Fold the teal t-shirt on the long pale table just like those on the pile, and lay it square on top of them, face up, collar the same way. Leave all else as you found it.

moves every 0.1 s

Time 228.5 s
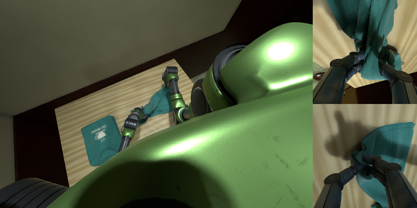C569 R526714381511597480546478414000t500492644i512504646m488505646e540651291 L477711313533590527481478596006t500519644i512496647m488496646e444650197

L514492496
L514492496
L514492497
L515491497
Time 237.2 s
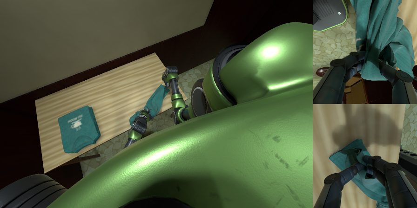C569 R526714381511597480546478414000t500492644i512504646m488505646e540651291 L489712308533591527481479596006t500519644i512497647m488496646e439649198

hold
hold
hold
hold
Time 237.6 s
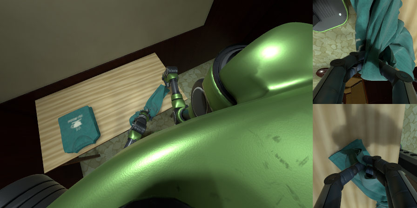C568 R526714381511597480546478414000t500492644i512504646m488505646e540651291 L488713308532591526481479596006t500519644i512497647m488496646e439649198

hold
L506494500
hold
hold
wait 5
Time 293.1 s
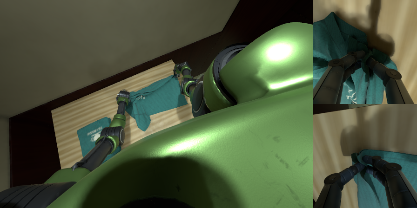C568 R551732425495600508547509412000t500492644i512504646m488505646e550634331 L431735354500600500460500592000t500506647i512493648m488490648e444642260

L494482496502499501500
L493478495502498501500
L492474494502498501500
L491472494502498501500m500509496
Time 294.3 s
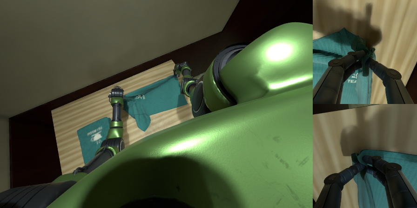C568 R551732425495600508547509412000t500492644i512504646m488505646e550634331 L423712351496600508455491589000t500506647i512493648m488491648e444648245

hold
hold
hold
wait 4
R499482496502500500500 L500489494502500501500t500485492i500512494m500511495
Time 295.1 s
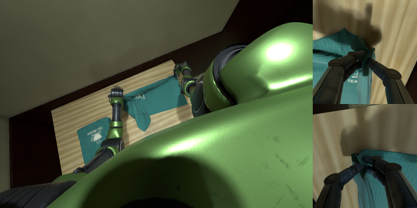C568 R551731425495600508547509412000t500492644i512504646m488505646e550634331 L423711351496600508455491589000t500506647i512493648m488491648e444648245

R499466493503500501500 L501479490503499502500t500476486i500519490m500518491
R500454489504500502500 L502471485504499502500t500468479i500526486m500525487
R501450486505500502500 L502469483505499502500i500526486
R501452485505500502500 L503470482505500502500
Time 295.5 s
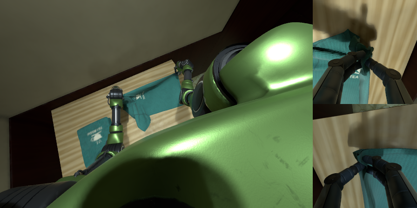C568 R551717422493599513547514413000t500492644i512504646m488505646e548642318 L424702347493599513455486588000t500505646i512493648m488491647e445649239

R502454485504500502500 L503472483504500502500
R503457485504500503500 L504474483504499502500
R504460485504500503500 L505475482504499502500
R504463483504500503500 L506477480504499502500
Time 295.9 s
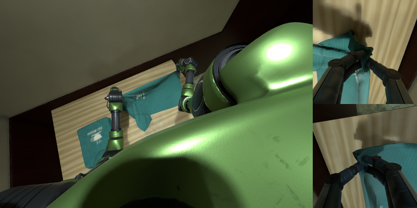C568 R552702417490598518546520413000t500492644i512504646m488505646e548646308 L425693341490598518454480587000t500505646i512493648m488491647e446651231

R504466482504500502500 L506479479504500502500
R505470481504500502500 L506482479504500502500
R506474482504500502500 L507485478504500502500
R506478482504500502500 L508487478504500502500
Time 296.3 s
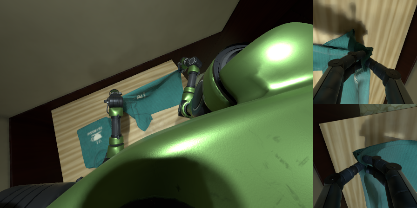C568 R554693411488597523545526415000t500492644i512504646m488505646e547648301 L428687334488597522455475586000t500505646i512493648m488491647e447652223

R507481481503500502500 L509489478504500502500
R508483479503500502500 L509490477503500502500
R509484478503500502500 L510490475503500502500
R510485475504500502500 L511491474503500502500
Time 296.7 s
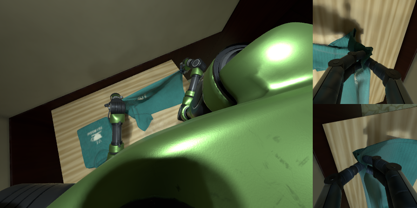C568 R556687404486595526545530416000t500492644i512504646m488505646e546650294 L431683327485595526456470585000t500505646i512493648m488491647e447652213

R511485474504500502500 L511491472504500502500
R512486473503500502500 L512492472504500502500
R513487472503500502500 L512493471504500501500
R514488471503500502500 L513494470503500501500
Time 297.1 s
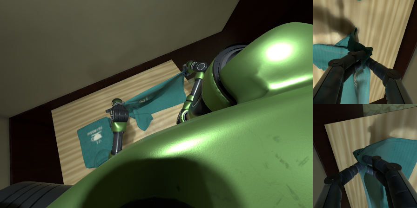C568 R561682396483594530544535417000t500492644i512504646m488505646e545651287 L435681318483594531456465583000t500505646i512493648m488491647e446651203

R515490470503500502500 L514494469503500501500
R516492469503500501500 L515495468503500502500
R516493468503500501500 L516496467503500502500
R517495467503500501500 L517497466503500502500
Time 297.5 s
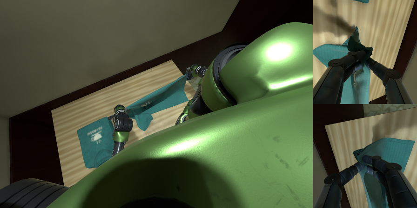C568 R566680385482592534543538418000t500492644i512504646m488505646e542652279 L441679307481592534457461582000t500504646i512493648m488491647e442648191

R517496467503500502500 L516498467
R513497476 L512498476502500501500
hold
L502500496
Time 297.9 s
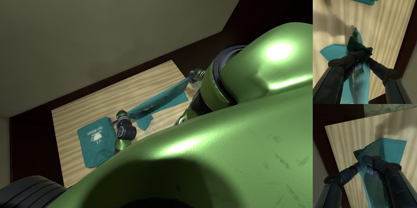C568 R570679379480591536542541419000t500492644i512504646m488505646e540652276 L445679300480591536458459581000t500504646i512493648m488491647e435645185

hold
hold
hold
hold
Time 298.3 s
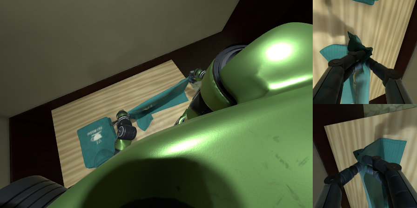C568 R570679378480591536543541419000t500492644i512504646m488505646e540652275 L444679300480591536458459581000t500504646i512493648m488491647e435645184

hold
hold
hold
hold
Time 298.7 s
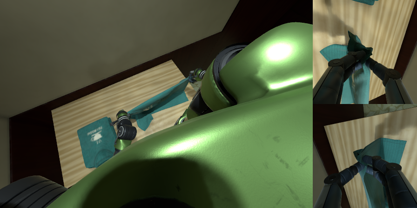C568 R570679378480591536543541419000t500492644i512504646m488505646e540652275 L444679300480591536458459581000t500504646i512493648m488491647e435645185

hold
hold
hold
hold
hold
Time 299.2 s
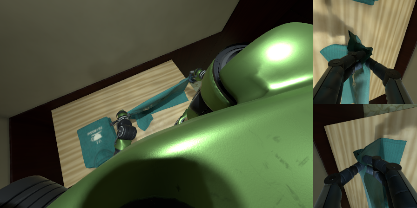C568 R570679378480591536543541419000t500492644i512504646m488505646e540652275 L444679300480591536458459581000t500504646i512493648m488491647e435645185

hold
hold
hold
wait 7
B499500500
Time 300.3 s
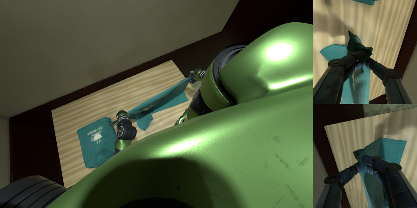C568 R570679378480591536543541419000t500492644i512504646m488505646e540652275 L444679300480591536458459581000t500504646i512493648m488491647e435645185

B493500500
B483500500
B473500500
B464500500
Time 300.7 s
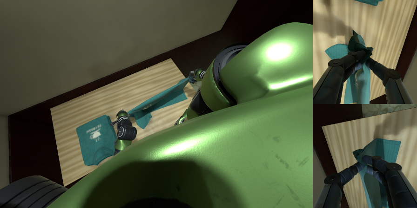C569 R571679377481591535543540419000t500492644i512504646m488505646e540652275 L445679299480591536458459581000t500504646i512493648m488491647e435645184

B456500500
B448500501
B442500501
B438500500
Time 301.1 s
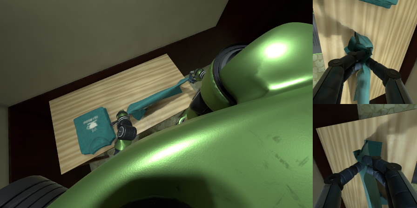C568 R570679378480591536542541419000t500492644i512504646m488505646e538652278 L445679300480591536458459581000t500504646i512493648m488491647e434645187

B435500500
B432500500
B431500500
B432500500
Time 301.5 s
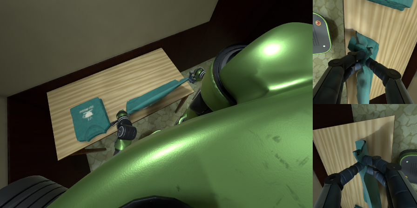C568 R570679378480591536542541419000t500492644i512504646m488505646e538652278 L444679300480591536458459581000t500504646i512493648m488491647e433645188

B435500501
B438500501
B443500500
B450500500
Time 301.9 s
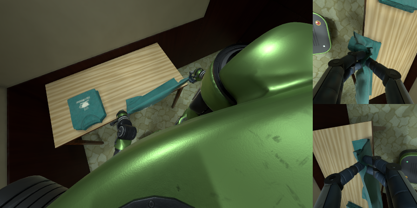C568 R570679379480591536542541419000t500492644i512504646m488505646e538652278 L444679301480591536458459581000t500504646i512493648m488491647e433645188

B458500500
B466500500
B475500500
B485500500
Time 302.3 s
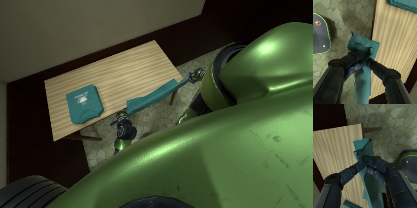C568 R570679379480591536542541419000t500492644i512504646m488505646e538652277 L444679301480591536458459581000t500504646i512493648m488491647e434645187

hold
hold
B500500500
hold
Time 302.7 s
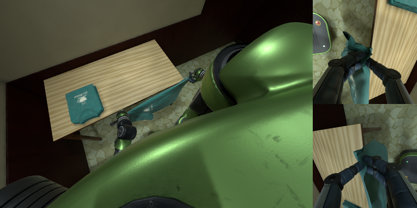C568 R570679378480591536543541419000t500492644i512504646m488505646e540652274 L445679300480591536458459581000t500504646i512493648m488491647e436645184

hold
hold
hold
hold
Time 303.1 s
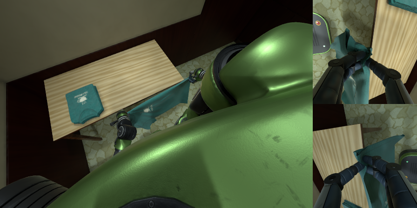C568 R570679379480591536542541419000t500492644i512504646m488505646e539652276 L444679300480591536458459581000t500504646i512493648m488491647e435645185

hold
hold
hold
hold
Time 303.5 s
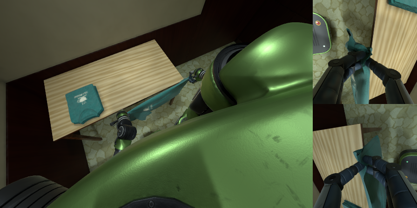C568 R570679378480591536543541419000t500492644i512504646m488505646e540652275 L445679300480591536458459581000t500504646i512493648m488491647e435645184

hold
hold
hold
hold
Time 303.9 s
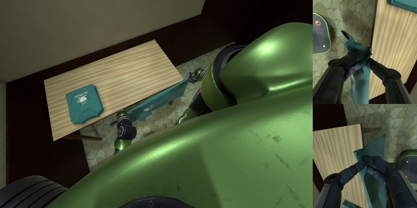C568 R570679378480591536543541419000t500492644i512504646m488505646e540652275 L444679300480591536458459581000t500504646i512493648m488491647e435645185

hold
hold
hold
hold
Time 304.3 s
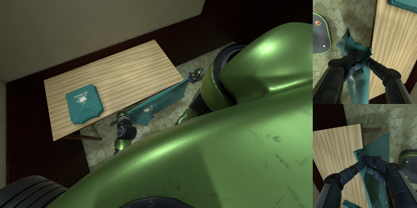C568 R570679378480591536543541419000t500492644i512504646m488505646e540652275 L444679300480591536458459581000t500504646i512493648m488491647e435645185

hold
hold
hold
hold
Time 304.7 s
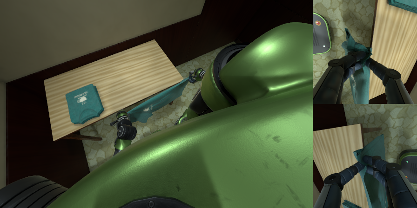C568 R570679378480591536543541419000t500492644i512504646m488505646e540652275 L444679300480591536458459581000t500504646i512493648m488491647e435645185

hold
hold
hold
hold
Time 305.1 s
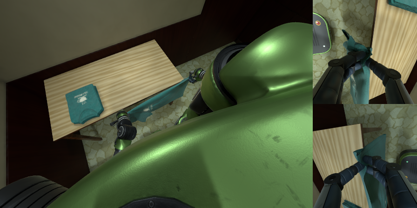C568 R570679378480591536543541419000t500492644i512504646m488505646e540652275 L444679300480591536458459581000t500504646i512493648m488491647e435645185

hold
hold
hold
hold
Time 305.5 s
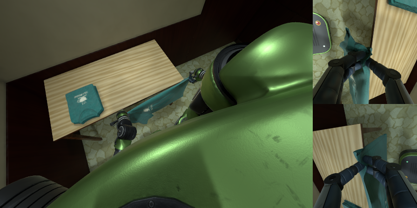C568 R570679378480591536543541419000t500492644i512504646m488505646e540652275 L444679300480591536458459581000t500504646i512493648m488491647e435645185

hold
hold
hold
hold
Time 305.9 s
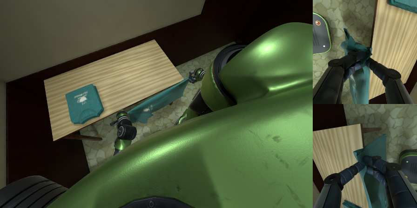C568 R570679378480591536543541419000t500492644i512504646m488505646e540652275 L444679300480591536458459581000t500504646i512493648m488491647e435645185

hold
hold
hold
hold
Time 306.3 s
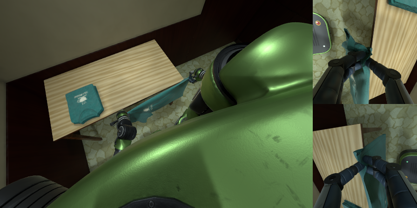C568 R570679378480591536543541419000t500492644i512504646m488505646e540652275 L444679300480591536458459581000t500504646i512493648m488491647e435645185

hold
hold
hold
hold
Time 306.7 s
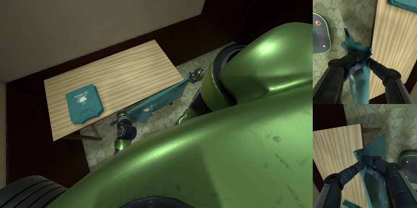C568 R570679378480591536543541419000t500492644i512504646m488505646e540652275 L444679300480591536458459581000t500504646i512493648m488491647e435645185

hold
hold
hold
hold
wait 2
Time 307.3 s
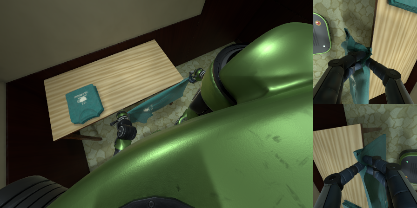C568 R570679378480591536543541419000t500492644i512504646m488505646e540652275 L444679300480591536458459581000t500504646i512493648m488491647e435645185

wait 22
R500502499 L500502499
R500508499e500509500 L500508499e500509500
R500516499e500518500 L500517499e500518500
R500524499e500525500 L500525499e500525500
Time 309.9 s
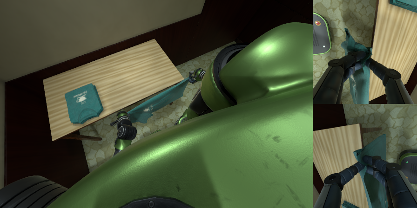C568 R570679378480591536542541419000t500492644i512504646m488505646e540651275 L444679300480591536458459581000t500504646i512493648m488491647e435644185

R500530499e499526499 L500530499e500526499
R500530499e499526499 L500530499e500526499
R500529499e500526499 L500528499e500526499
R500526499e500526500 L500527499e500526500
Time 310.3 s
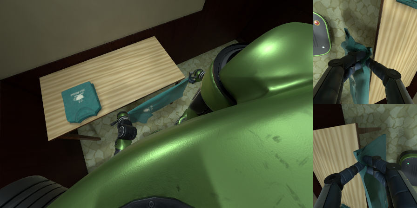C568 R570681378480591536542541419000t500492644i512504646m488505646e539651275 L445681300480591536458459581000t500504646i512493648m488491647e435644185

R500525499e500526500 L500525499e500526500
R500525499e500526500 L500525499e500526500
R500524499e500526500 L500524499e500526500
R500523499e500526500 L500523499e500526500
